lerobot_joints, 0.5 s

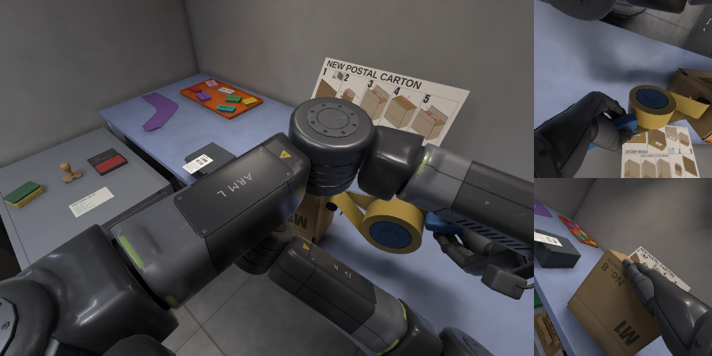R joints 55 -18 -77 93 -11 -87 63, 411 264 938, 44 19 -88, 81 34 47, 30, tips 55 104 75, 26 144 97, 4 154 102, -18 145 97, -41 125 83. L joints 99 -11 -98 78 64 -107 -48, 492 -38 983, 70 68 -22, 10 22 97, 15, tips 16 -31 124, 21 -63 126, 4 -61 125, -13 -56 122, -27 -56 108. Torso joints 263. Base. Head 35 40. Camera 93 48 1359, 59 44 -68, 57 -82 -4
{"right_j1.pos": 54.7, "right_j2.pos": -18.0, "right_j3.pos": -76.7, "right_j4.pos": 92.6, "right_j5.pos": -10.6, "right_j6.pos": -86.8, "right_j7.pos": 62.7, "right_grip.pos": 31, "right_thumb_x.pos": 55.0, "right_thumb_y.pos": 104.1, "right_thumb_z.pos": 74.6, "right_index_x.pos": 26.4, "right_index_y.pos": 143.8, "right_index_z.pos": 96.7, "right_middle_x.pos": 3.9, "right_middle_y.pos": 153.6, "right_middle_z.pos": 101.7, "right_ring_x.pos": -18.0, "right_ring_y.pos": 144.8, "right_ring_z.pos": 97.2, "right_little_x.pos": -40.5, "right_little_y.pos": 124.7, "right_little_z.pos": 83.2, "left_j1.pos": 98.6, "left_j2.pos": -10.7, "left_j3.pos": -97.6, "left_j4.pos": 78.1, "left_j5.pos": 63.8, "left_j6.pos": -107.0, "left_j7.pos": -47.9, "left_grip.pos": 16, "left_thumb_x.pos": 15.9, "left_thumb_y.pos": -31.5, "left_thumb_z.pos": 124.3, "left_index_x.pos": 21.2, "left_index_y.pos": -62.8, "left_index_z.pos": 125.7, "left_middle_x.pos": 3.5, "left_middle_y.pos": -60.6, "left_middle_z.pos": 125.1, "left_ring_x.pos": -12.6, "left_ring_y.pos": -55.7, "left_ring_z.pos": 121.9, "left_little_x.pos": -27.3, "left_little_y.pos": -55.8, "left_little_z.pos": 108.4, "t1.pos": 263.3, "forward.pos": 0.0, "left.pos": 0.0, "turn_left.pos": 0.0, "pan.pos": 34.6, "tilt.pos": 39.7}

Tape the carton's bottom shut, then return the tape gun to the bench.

{"right_j1.pos": 54.4, "right_j2.pos": -18.2, "right_j3.pos": -75.8, "right_j4.pos": 91.2, "right_j5.pos": -8.3, "right_j6.pos": -87.3, "right_j7.pos": 61.9, "right_grip.pos": 15, "right_thumb_x.pos": 53.8, "right_thumb_y.pos": 103.6, "right_thumb_z.pos": 75.0, "right_index_x.pos": 25.6, "right_index_y.pos": 137.8, "right_index_z.pos": 103.7, "right_middle_x.pos": 4.1, "right_middle_y.pos": 145.6, "right_middle_z.pos": 109.8, "right_ring_x.pos": -18.6, "right_ring_y.pos": 138.9, "right_ring_z.pos": 104.1, "right_little_x.pos": -40.6, "right_little_y.pos": 125.2, "right_little_z.pos": 82.1, "left_j1.pos": 99.3, "left_j2.pos": -11.9, "left_j3.pos": -98.9, "left_j4.pos": 75.8, "left_j5.pos": 63.1, "left_j6.pos": -111.6, "left_j7.pos": -53.0, "left_grip.pos": 0, "left_thumb_x.pos": 13.4, "left_thumb_y.pos": -72.3, "left_thumb_z.pos": 103.4, "left_index_x.pos": 19.4, "left_index_y.pos": -33.6, "left_index_z.pos": 112.0, "left_middle_x.pos": 4.4, "left_middle_y.pos": -50.5, "left_middle_z.pos": 121.1, "left_ring_x.pos": -11.8, "left_ring_y.pos": -50.0, "left_ring_z.pos": 119.2, "left_little_x.pos": -26.6, "left_little_y.pos": -55.8, "left_little_z.pos": 108.4, "t1.pos": 262.8, "forward.pos": -0.1, "left.pos": -0.2, "turn_left.pos": 0.0, "pan.pos": 34.4, "tilt.pos": 39.7}
